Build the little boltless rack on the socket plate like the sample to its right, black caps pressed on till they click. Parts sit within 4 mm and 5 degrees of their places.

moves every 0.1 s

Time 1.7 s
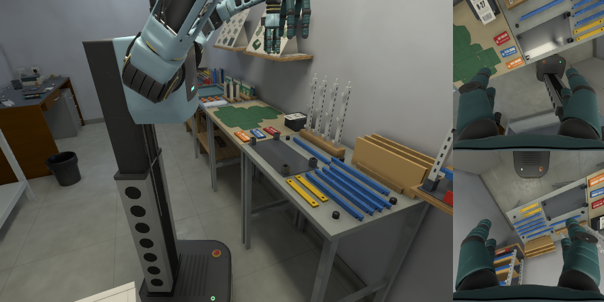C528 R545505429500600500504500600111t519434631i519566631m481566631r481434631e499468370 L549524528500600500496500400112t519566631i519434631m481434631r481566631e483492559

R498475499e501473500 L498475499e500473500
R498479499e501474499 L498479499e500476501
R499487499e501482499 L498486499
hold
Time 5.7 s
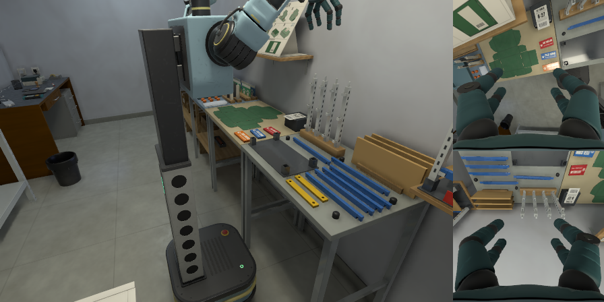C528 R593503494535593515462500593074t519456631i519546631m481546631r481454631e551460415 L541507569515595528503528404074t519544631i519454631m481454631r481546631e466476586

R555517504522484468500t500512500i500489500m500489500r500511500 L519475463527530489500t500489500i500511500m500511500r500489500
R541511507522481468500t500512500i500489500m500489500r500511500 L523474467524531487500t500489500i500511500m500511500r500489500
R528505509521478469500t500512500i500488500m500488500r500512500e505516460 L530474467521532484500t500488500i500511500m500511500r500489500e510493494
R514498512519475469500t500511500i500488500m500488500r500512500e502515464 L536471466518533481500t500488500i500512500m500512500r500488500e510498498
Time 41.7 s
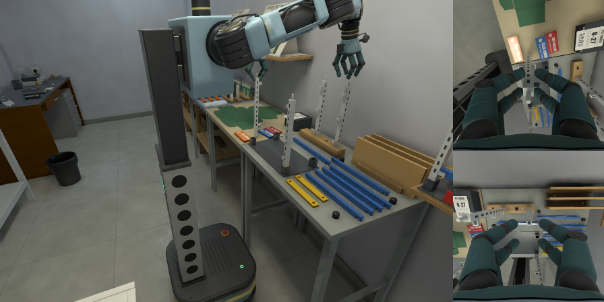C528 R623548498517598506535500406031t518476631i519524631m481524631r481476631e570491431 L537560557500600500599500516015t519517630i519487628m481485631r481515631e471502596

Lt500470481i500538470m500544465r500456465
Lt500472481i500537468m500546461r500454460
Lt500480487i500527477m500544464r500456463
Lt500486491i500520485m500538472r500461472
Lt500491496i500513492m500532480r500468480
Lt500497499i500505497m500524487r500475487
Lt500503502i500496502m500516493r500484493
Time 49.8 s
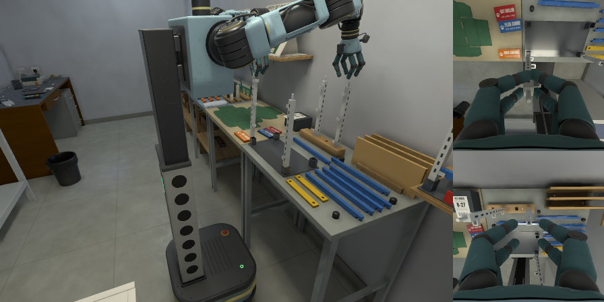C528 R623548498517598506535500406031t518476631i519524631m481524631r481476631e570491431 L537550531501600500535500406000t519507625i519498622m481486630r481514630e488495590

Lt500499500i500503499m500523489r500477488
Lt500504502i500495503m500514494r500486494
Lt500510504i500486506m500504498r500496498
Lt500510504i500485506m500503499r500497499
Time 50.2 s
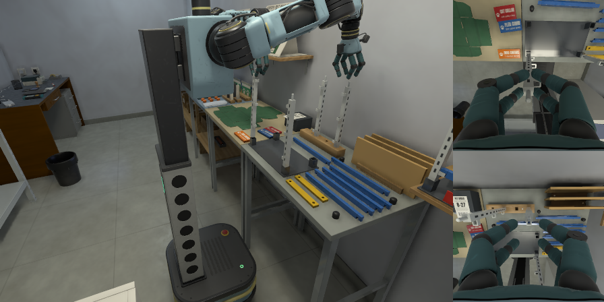C528 R623548498517598506535500406031t518476631i519524631m481524631r481476631e570491431 L537550531501600500535500406007t519514628i519491626m481485631r481515631e488495590

Lt500497499i500504498m500519492r500481492
Lt500479488i500528481m500537476r500463476
Lt500468479i500541465m500546460r500454460
Lt500477484i500531473
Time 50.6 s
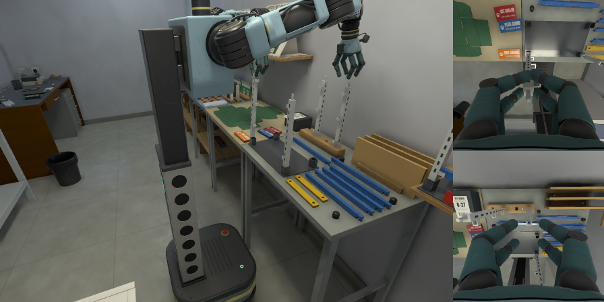C528 R623548498517598506535500406031t518476631i519524631m481524631r481476631e570491431 L537550531501600500535500406000t519507625i519499621m481487630r481513630e488495590

Lt500484490i500521484m500540469r500460469
Lt500490495i500514492m500534478r500466478
Lt500495498i500506497m500527485r500473485
Lt500501501i500498501m500518491r500481491
Lt500507504i500490505m500509497r500491497
Lt500511505i500484507m500503499r500497499
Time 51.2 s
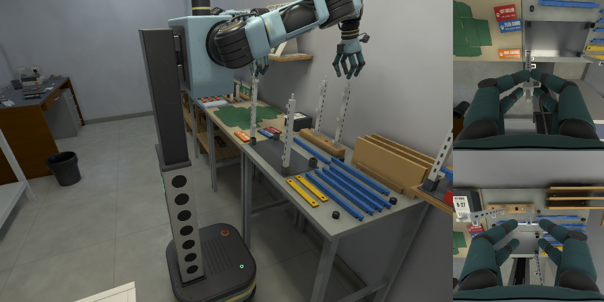C528 R623548498517598506535500406031t518476631i519524631m481524631r481476631e570491431 L537550531501600500535500406002t519512628i519493624m481485631r481514631e488495590

Lt500506502i500491504m500508497r500493497
Lt500488493i500516490m500529484r500472484
L501499499t500472482i500537472m500543467r500457467
Lt500471480i500538467m500546460r500454460
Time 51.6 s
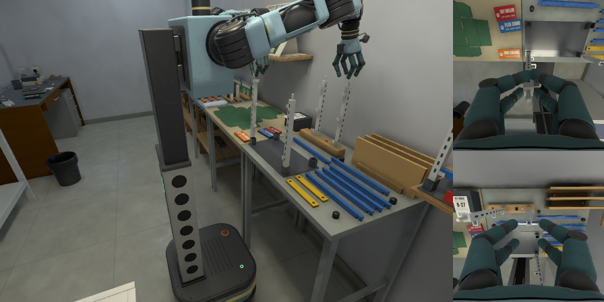C528 R623548498517598506535500406031t518476631i519524631m481524631r481476631e570491431 L537550531501600500535500406000t519507625i519498622m481486630r481514630e488495590

Lt500481487i500525479m500543464r500456464
L500499499t500487492i500518487m500538473r500462473
L501499499t500492496i500510494m500531481r500469481
Lt500498500i500502499m500524488r500476488
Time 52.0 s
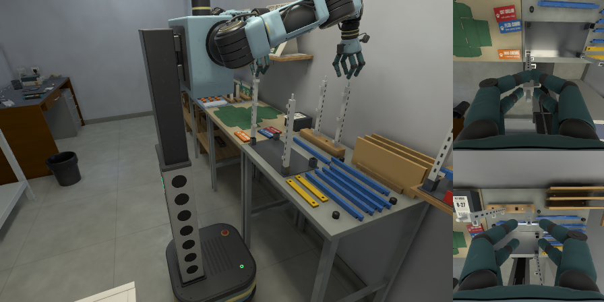C528 R623548498517598506535500406031t518476631i519524631m481524631r481476631e570491431 L537550531501600500535500406000t519508625i519498621m481486630r481514630e489495590

Lt500504503i500494504m500515494r500485494
L500501499t500510504i500486506m500505498r500495498
L500504499t500510504i500485506m500503499r500497499
L499506499t500494497i500507496m500522489r500478489
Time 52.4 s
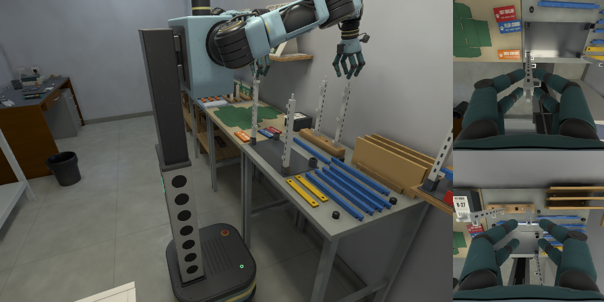C528 R623548498517598506535500406031t518476631i519524631m481524631r481476631e570491431 L538551531501600500535500406015t519517630i519486627m481485631r481515631e489495590

L499508499t500476487i500530479m500539473r500461473
L499508500t500469479i500540467m500546460r500454460
L499508499t500479485i500529475
L499506499t500484490i500521484m500541469r500459469
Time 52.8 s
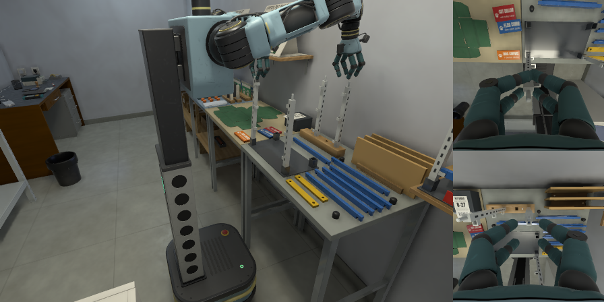C528 R623548498517598506535500406031t518476631i519524631m481524631r481476631e570491431 L538554531501600500535500406000t519507625i519499621m481487630r481513630e489497590

Lt500490494i500513491m500535477r500465477
L499501499t500495498i500506497m500528485r500472485
Lt500501501i500498502m500519491r500481491
Lt500507504i500489505m500510496r500490496
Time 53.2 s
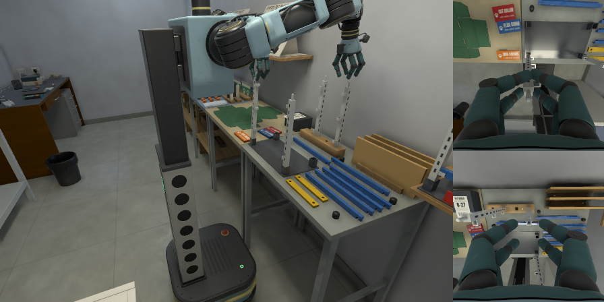C528 R623548498517598506535500406031t518476631i519524631m481524631r481476631e570491431 L538554531501600500535500406000t519509627i519497622m481486630r481514630e489497590

Lt500511505i500483507m500503499r500497499
Li500486506m500503499
Lt500491495i500512494m500524488r500475488
L497504499t500473484i500535475m500541471r500459471
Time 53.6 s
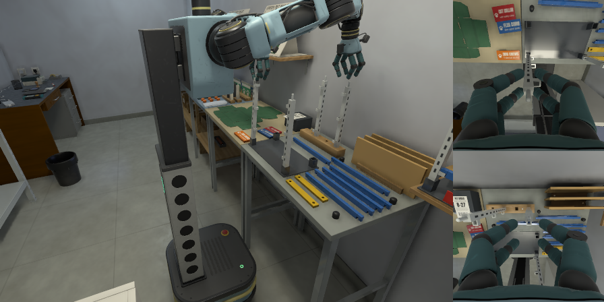C528 R623548498517598506535500406031t518476631i519524631m481524631r481476631e570491431 L538554531501600500535500406005t519512628i519491625m481486630r481514631e489497590

L495511499500501499500t500468478i500541465m500546460r500454460
L493516498500501498500t500480486i500528476m500545461r500455461
L492518498t500486491i500519485m500540470r500460470
L493514498500500498500t500491495i500512492m500534478r500467478
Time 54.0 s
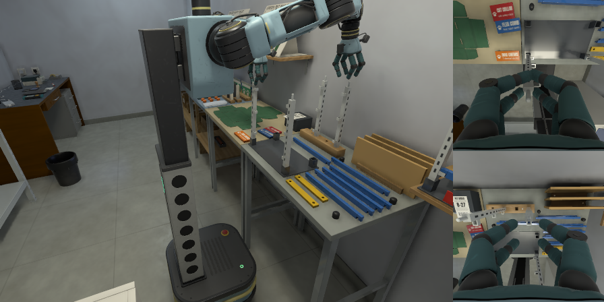C528 R623548498517598506535500406031t518476631i519524631m481524631r481476631e570491431 L536560531502600500535500406000t519507625i519499621m481486630r481513630e488499591

L496508499t500497499i500504498m500526486r500474486
Lt500503502i500496503m500518492r500482492
Lt500508504i500488506m500508497r500492497
L499501499t500511505i500484507m500503499r500497499
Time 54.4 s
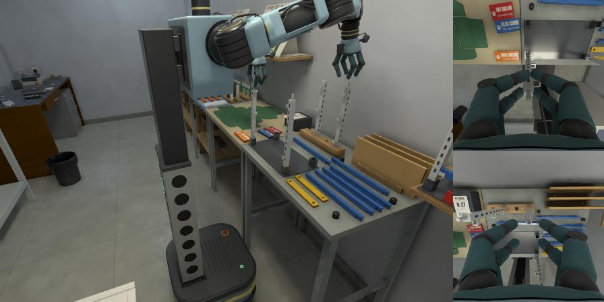C528 R623548498517598506535500406031t518476631i519524631m481524631r481476631e570491431 L535561531503600500535499406004t519513628i519492625m481485630r481515631e488500591

Lt500499500i500500501m500516493r500484493
Lt500481489i500524484m500535478r500465478
Lt500468478i500540465m500546460r500454460
Lt500476483i500533472m500546461
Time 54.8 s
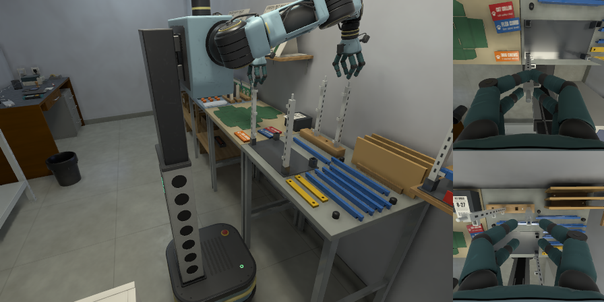C528 R623548498517598506535500406031t518476631i519524631m481524631r481476631e570491431 L535561531503600500535499406000t519507625i519498621m481486630r481514630e488500591

Lt500484491i500522484m500540470r500460470
Lt500490495i500514492m500534478r500466478
Lt500496498i500507497m500527485r500473485
Lt500501501i500499501m500518492r500482492
Lt500507504i500490505m500509497r500491497
Lt500511505i500485507m500503500r500497500
Lt500506502i500491504m500507497r500492497
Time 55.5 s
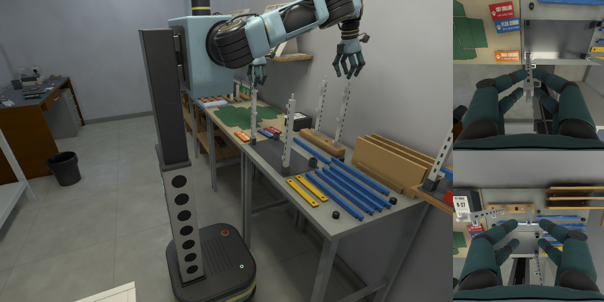C528 R623548498517598506535500406031t518476631i519524631m481524631r481476631e570491431 L535561531503600500535499406011t519516630i519488627m481485631r481515631e488500591

Lt500488494i500516491m500528485r500472485
Lt500472482i500536471m500543467r500457467
Lt500471480i500538467m500546461r500454460
Lt500480486i500527477m500544463r500455463
Lt500486491i500519486m500539471r500461471
Lt500491496i500511493m500532480r500467480
Lt500497499i500504498m500525487r500475487
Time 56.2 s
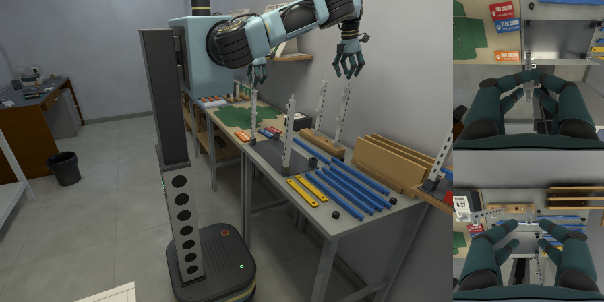C528 R623548498517598506535500406031t518476631i519524631m481524631r481476631e570491431 L535561531503600500535499406000t519508626i519498622m481486630r481514630e488500591

Lt500503502i500496503m500516493r500483493
Lt500509504i500487506m500507498r500493498
Lt500511504i500484506m500502499r500497499
Lt500504502i500492503m500507497r500492497
Lt500485493i500518490m500528485r500472485
